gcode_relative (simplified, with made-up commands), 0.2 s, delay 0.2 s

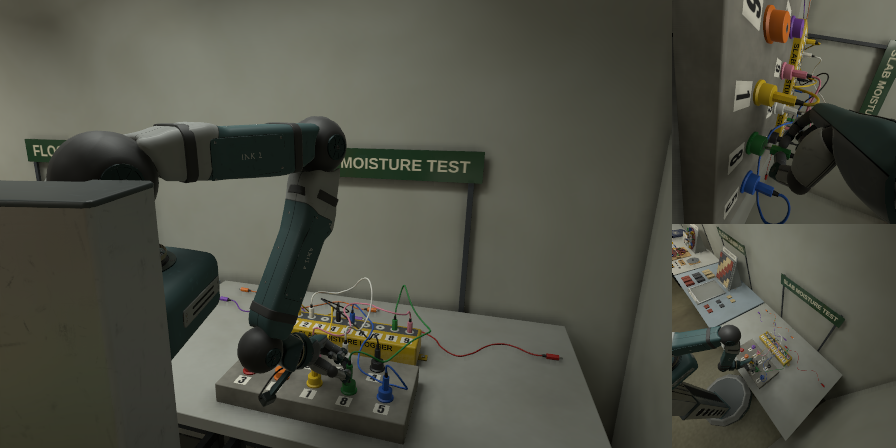R 360 -277 90, 14 -83 -55, 99 14 4, 2, tips 18 33 108, 20 56 110, 6 45 63. Base. Camera -420 -315 597, 96 9 -25, 9 -100 0

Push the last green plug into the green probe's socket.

G91 G1 X-0.6 Y-0.7 Z-0.9 A0.0 B0.0 C0.0 S0.0
M100 (thumb) 0.8 5.0 -4.0
M100 (index) 0.7 -4.0 -5.0
